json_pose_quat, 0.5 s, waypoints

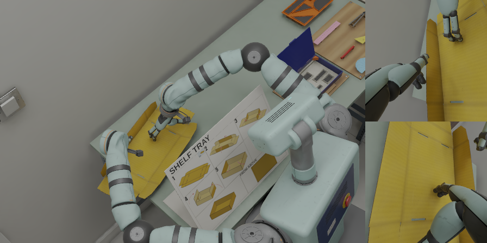R 584 -42 878, -19 -36 -91, 57 71 -41, 81, tips 13 -31 89, 18 110 90, 3 111 90. L 663 154 926, 5 19 -98, -66 75 12, 0, tips 54 -80 67, 20 -66 88, 4 -70 94. Base. Camera -54 661 2340, 36 -43 -83, -82 -57 -6
{"right": {"position": [0.584, -0.042, 0.878], "rotation": [0.034, -0.317, -0.925, 0.208], "gripper": 0.081, "thumb": [0.013, -0.031, 0.089], "index": [0.018, 0.110, 0.090], "middle": [0.003, 0.111, 0.090]}, "left": {"position": [0.663, 0.154, 0.926], "rotation": [0.055, -0.347, 0.933, 0.082], "gripper": 0.000, "thumb": [0.054, -0.080, 0.067], "index": [0.020, -0.066, 0.088], "middle": [0.004, -0.070, 0.094]}, "base": [0.000, 0.000, 0.000]}

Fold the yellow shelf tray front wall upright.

{"right": {"position": [0.584, -0.044, 0.871], "rotation": [0.041, -0.317, -0.921, 0.223], "thumb": [0.013, -0.032, 0.089], "middle": [0.000, 0.115, 0.090]}, "left": {"position": [0.588, 0.180, 0.944], "rotation": [0.013, -0.187, 0.973, 0.134], "index": [0.019, -0.067, 0.088]}}
